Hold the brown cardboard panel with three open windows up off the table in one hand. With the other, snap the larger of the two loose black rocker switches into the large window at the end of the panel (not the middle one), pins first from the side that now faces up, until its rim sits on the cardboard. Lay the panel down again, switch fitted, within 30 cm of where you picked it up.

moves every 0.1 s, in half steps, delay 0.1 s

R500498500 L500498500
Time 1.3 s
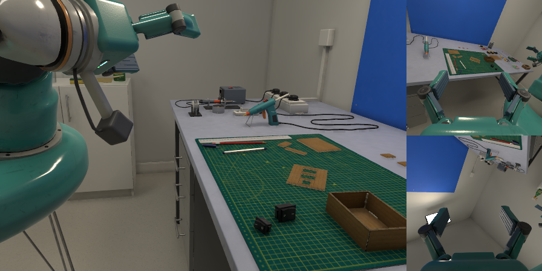C518 R488500347550507586421544542096e461429324 L421503465596507473476474406096e338434463

R513508507498500502500
R532522522495500505500
R552536534491500512500
R564544541485500519500
R572546545483502523500
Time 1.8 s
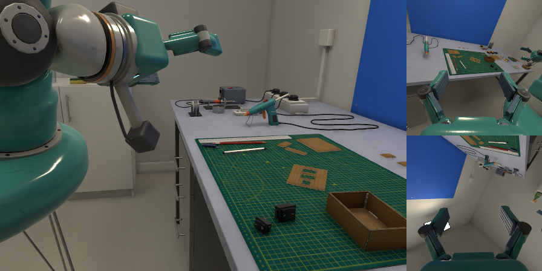C518 R496506352549514586418540540096e463429325 L421503465596507473476474406096e338434463

R574546545483502523500
R576546546481502522500
R576546544481504522500
R576544544481504520500
R576544546483504521500
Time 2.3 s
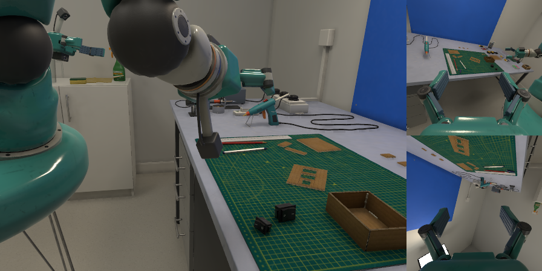C518 R517519365544539581411528535096e468430331 L421503465596507473476474406096e338434463

R576546546481506520500
R576546544481506520500
R574546543481506520500
R574548543479506522500
R572552545479508522500
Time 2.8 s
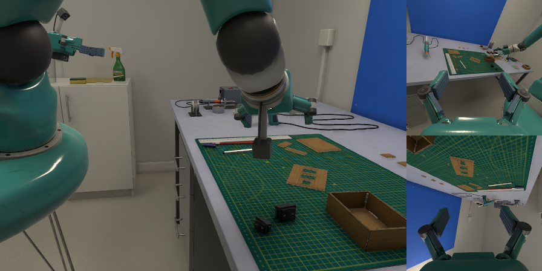C518 R538533378537560571407516534096e479435336 L421503465596507473476474406096e338434463

R570554545479508522500
R566558542476508523500
R559560538474510523500
R546558533477510521500
R533550526480508518500
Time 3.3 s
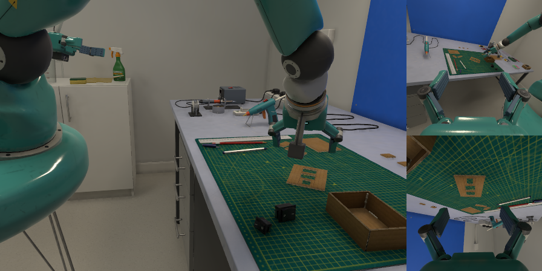C518 R555549390525581554408503539096e494446346 L421503465596507473476474406096e338434463

R521540517485506511500
R512532511
R507520506
hold
R498500500
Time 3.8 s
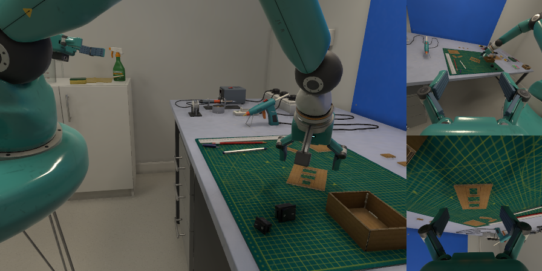C518 R560559394521586546409500541096e502455352 L421503465596507473476474406096e338434463

R498498500
hold
R503514505
R505538515498502502500
R506544518
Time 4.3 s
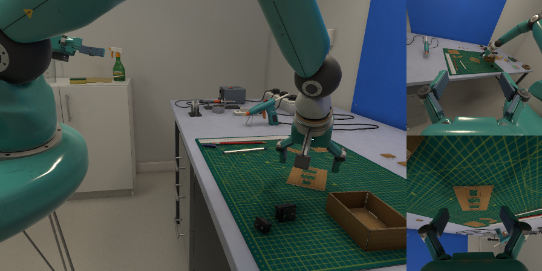C518 R560562395521587546409500542096e502456352 L421503465596507473476474406096e338434463

R508534512
R503520507
R501510504
R502504502
R500500500
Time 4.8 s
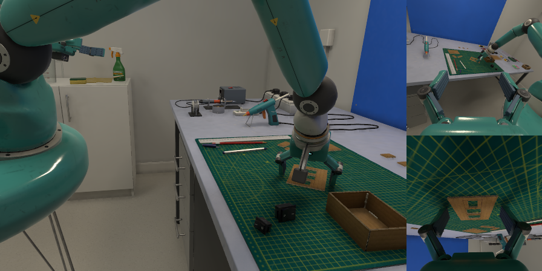C518 R561569398521587545409500542096e506463355 L421503465596507473476474406096e338434463

hold
R500498498500500500481
hold
hold
hold
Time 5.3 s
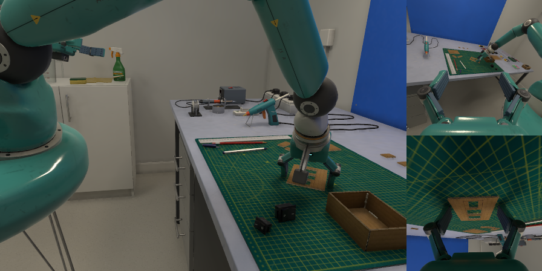C518 R562570398521587545409500542082e506464355 L421503465596507473476474407096e338434463

hold
R498484500
R498464500500500500496
R493448503
R482442508
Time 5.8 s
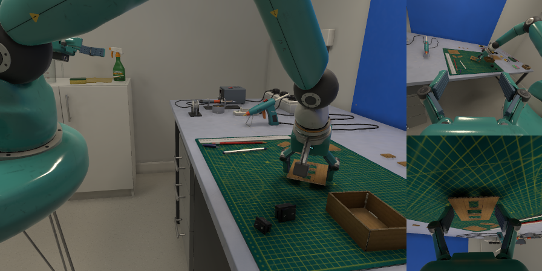C518 R561563398521587545409500542080e504459355 L421503465596507473476474407096e338434463

R484456509
R493480503
R498496500
hold
hold
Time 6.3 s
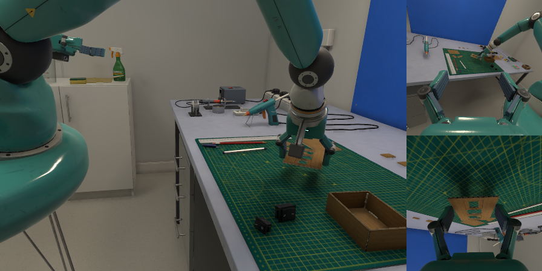C518 R559558399521587545409500542080e501454355 L421503465596507473476474407096e338434463

hold
R500496500
hold
R500494498
R500496498
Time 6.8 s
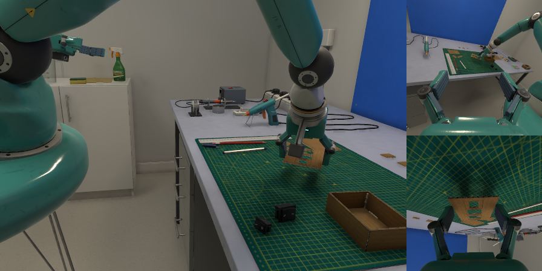C518 R559558399521587545409500542080e501454355 L421503465596507473476474407096e338434463

hold
hold
R491490502498492500500 L521504490505504503500
R482484506496482499500 L545510482510508509500
R473478510496474501500 L563516477515512514500
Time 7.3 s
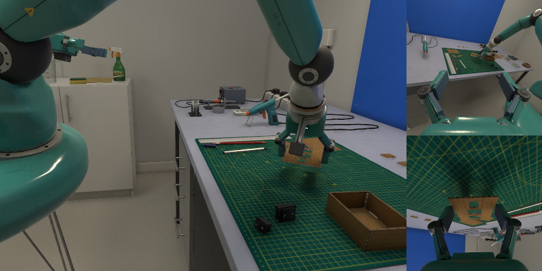C518 R557556399519587545408501538080e501453354 L424504464595510471474476406096e339434463

R462474514495468503500 L570520473519516517500
R453470516496466501500 L574522472521518517500
R449470519496468501500 L576522474521520515500
R442470520497468503500 L576522474521520515500
R438468521500466502500 L578524473521520517500
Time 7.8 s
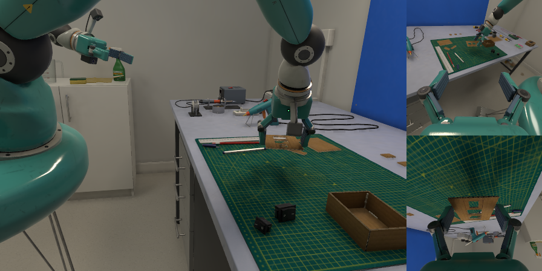C518 R546549404505590544400501510080e496448355 L444510457586529459461488409096e354434464

R435466522500466502500 L576522472521522517500
R431466523500466502500 L574520472521522515500
R429466525502468502500 L572522473519522515500
R426466526502468502500 L569520475517524514500
R426466526502466502500 L565518474517524514500
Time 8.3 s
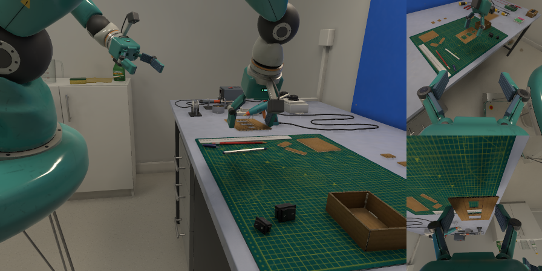C518 R525540411488589543403500475080e488438357 L468518449568552448441498420096e378438461

R427464524503466503500 L561516475517524514500
R429464525505468503500 L555512476517524514500
R431466523505468503500 L547510476516524512500
R440470521505472503500 L536508477512522511500
R451474518505478503500 L525504481510520509500
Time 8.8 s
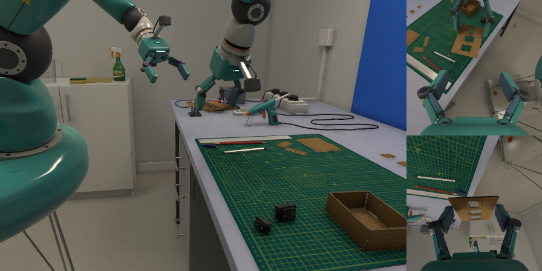C518 R507532417475588541414500448080e482433357 L481522443550566444425501434096e392444457

R460480513503486503500 L518502484507514506500
R469484509 L514500483503506503500
R483490504 L509498490502502500500
R496494501
hold
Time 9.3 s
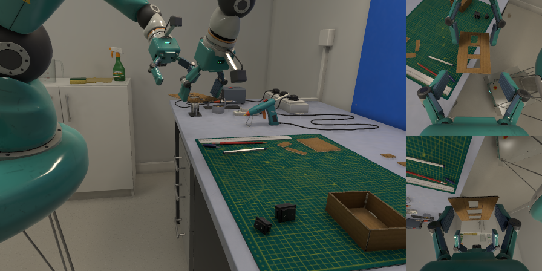C518 R499528420470587540419500441080e478431358 L485522439542571443419500441096e399448454

hold
hold
hold
L498496498
L498494498
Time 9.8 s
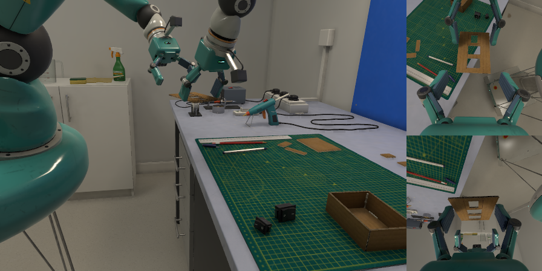C518 R499528420470587540419499441080e478431358 L485522439542571443419500441096e399448454

hold
hold
L500498500
hold
L506506493
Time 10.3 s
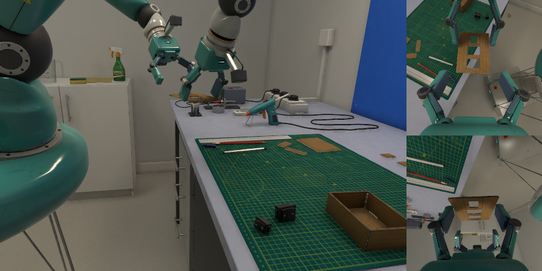C518 R499528420470587540419499441080e478431358 L485522439542571443419500441096e399448454

L517522481500502502500
L520530474
L517526477
L512516482
L507508487
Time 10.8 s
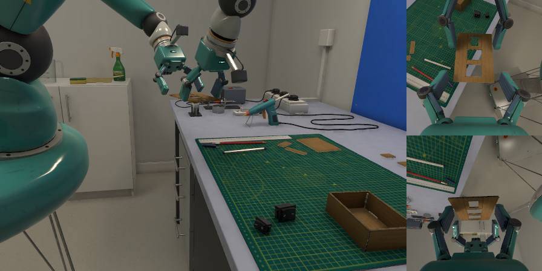C518 R499528420470587540419499441080e478431358 L490529434540571442419499442096e405452452

L503504495
L500500498
hold
L500496500500500500477
hold
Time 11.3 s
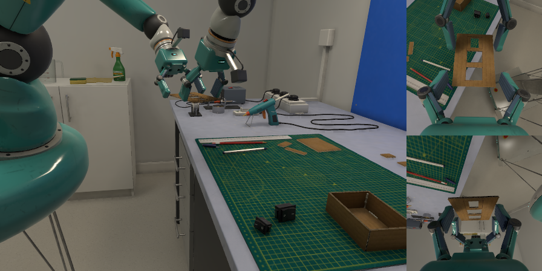C518 R499528420470587540419499441080e478431358 L490529433541571442419499442096e405452452

hold
hold
L498498498
hold
hold
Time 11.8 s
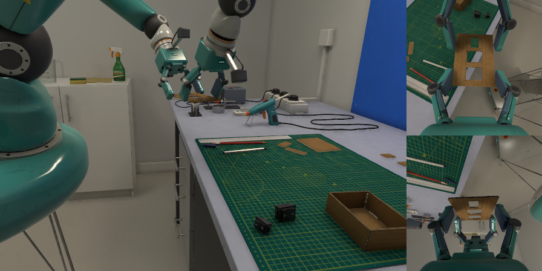C518 R499528420470587540419500441080e478431357 L490530433541571442419499442080e405452452

hold
R498498500500500500514 L500498500500500500504
hold
hold
hold
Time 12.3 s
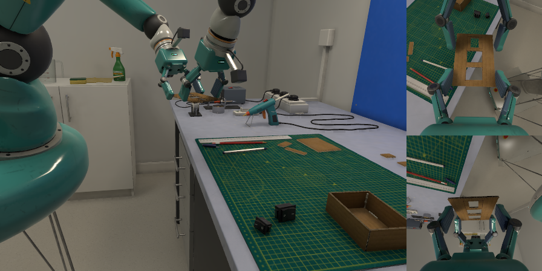C518 R499528420471587540419499442084e478431357 L490530433541571442419499442080e405453452

hold
hold
R500488498
R503474495
R512466482500502500500
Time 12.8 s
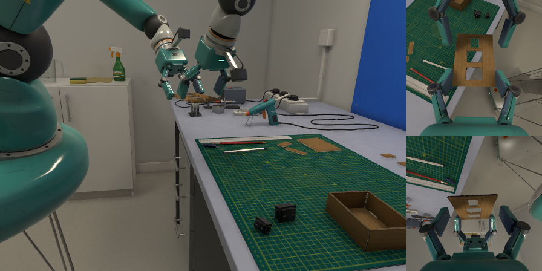C518 R499525420470587540419500441094e477430357 L490530433541571442419499442080e406453452

R522468464500508500500
R534478442498510500500
R546494422498512500500
R553508412500512500460
R553516410500510500460
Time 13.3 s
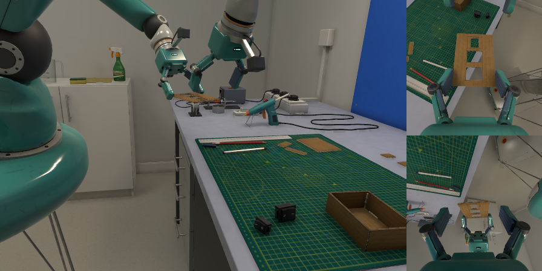C518 R508522405474587542414500449094e474428351 L490530433541571442419499442080e406453452

R553522412498508498460
R553528412498508498460
R552534413498508500467
R552538413498508500500
R552542415498508500500
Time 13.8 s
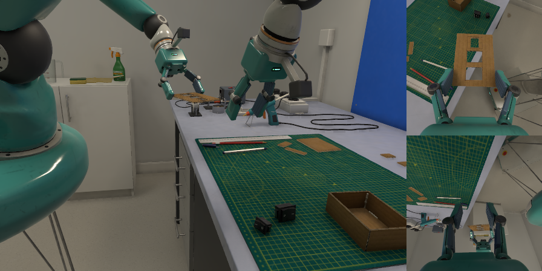C518 R523529381478587544410500456043e480433345 L490530433541571442419499442080e405453452

R549544419498508500500
R549550421498508500500
R546558424498510500500
R539562435498510498500
R531560452500510498500
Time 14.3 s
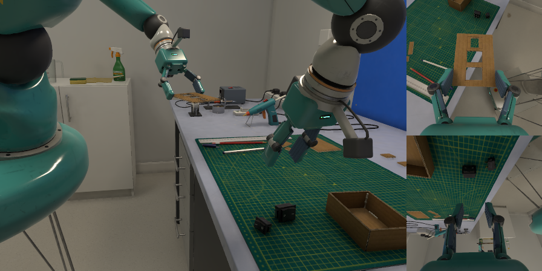C518 R537544359482587545407499464043e491445338 L490530433541571442419499442080e405453452

R521554470500508498500
R509544486498504500500
R503528497498502500500
R500510500
hold
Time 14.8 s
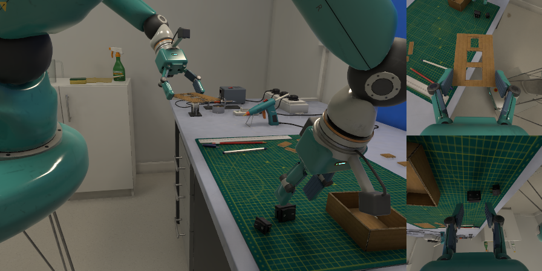C518 R541556354485587546405500469043e498455334 L490530433541571442419499442080e405453452

hold
hold
R499526506
R498550510500498500500
R498548510 L500498498
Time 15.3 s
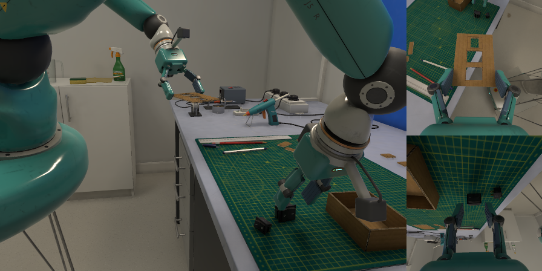C518 R540560354485588546405500468043e499456334 L490530433541571442419499442080e406453452

R499532506
R497518503
R498510502
hold
hold
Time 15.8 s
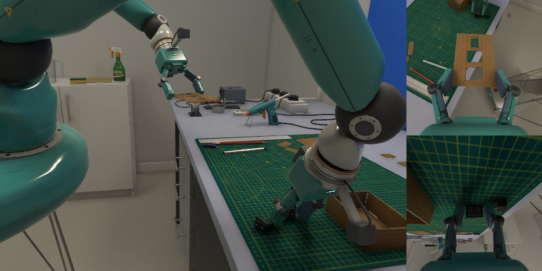C518 R540567356484587546405500468043e502462334 L490530433541571442419499442080e406453452

R500496500500498500483
hold
R500498500500500500500
hold
R498498500
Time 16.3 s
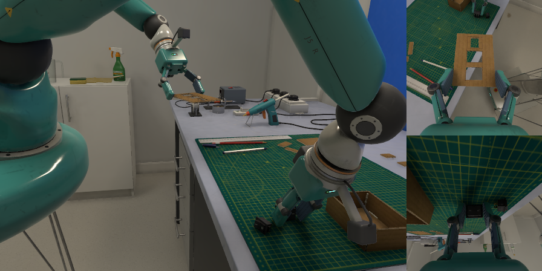C518 R540567356484588546406500467034e502462334 L490530433541571442419499442080e406453452

hold
R498494500
R500476500
R500456502
R492446508
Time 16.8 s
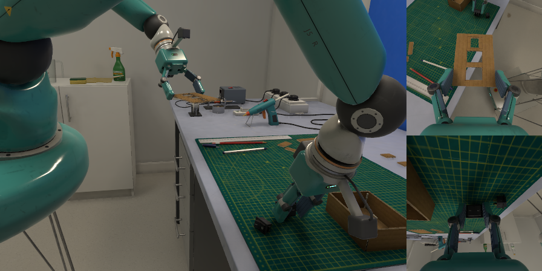C518 R540564356484588546406500467033e501461334 L490530433541571442419499442080e406453452

R488446516
R491464512
hold
hold
hold
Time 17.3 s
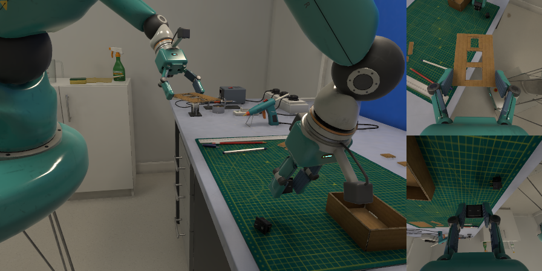C518 R538555358484588546406500467033e497453336 L490530433541571442419499442080e406453452

R497490503504482491500
R493482511510464482500
R487474520514450476500
R481468529516440473500
R476464535519438471500
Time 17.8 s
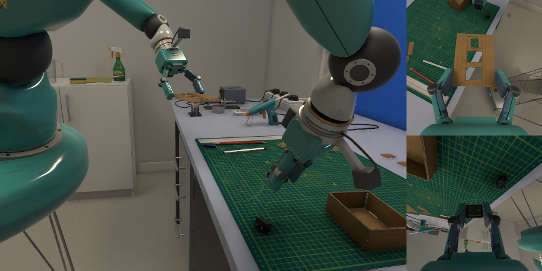C518 R537551362483586548421516441033e496451336 L490530433541571442419499442080e406453452

R473464539519438471500
R469462544519438469500
R469460548520438468500
R465458554522440468500
R462458557522440468500
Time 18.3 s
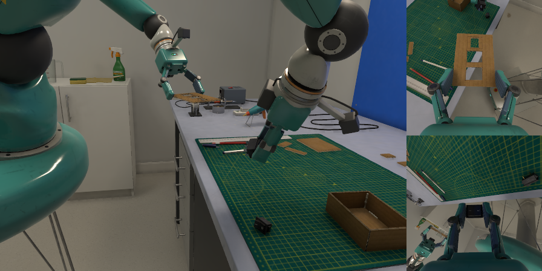C518 R527540376478583552482549415033e489442341 L490530433541571442419499442080e406453452

R460458559522440468500
R460458561522440468500
R459458563524440466500
R459460564524442466500
R456462566524442466500
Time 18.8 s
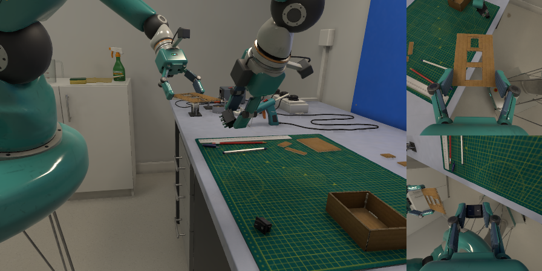C518 R517530391474580554540560431033e483435345 L490530433541571442419499442080e406453452

R456462566526442465500
R457464564526444465500
R459468563526444465500
R460472561529444463500
R460474557529446463500
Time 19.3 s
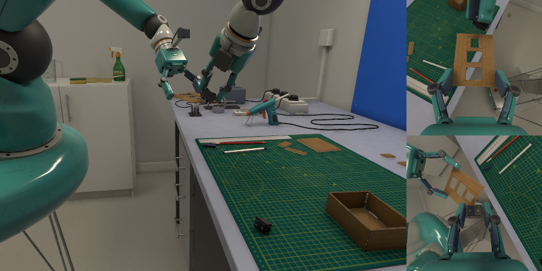C518 R505521410469576557585549481033e477430349 L490530433541571442419499442080e406453452

R463476555529446462500
R463482553529446463500
R469488548529448462500
R472492543529448462500
R476496534526454465500
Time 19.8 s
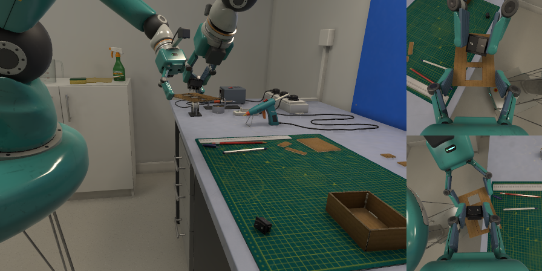C518 R495517426465571561590508542033e475429353 L490530433541571442419499442080e406453452

R482500527523462470500
R485506521516476483500
R486510517508490492500
R491506510503496497500
hold
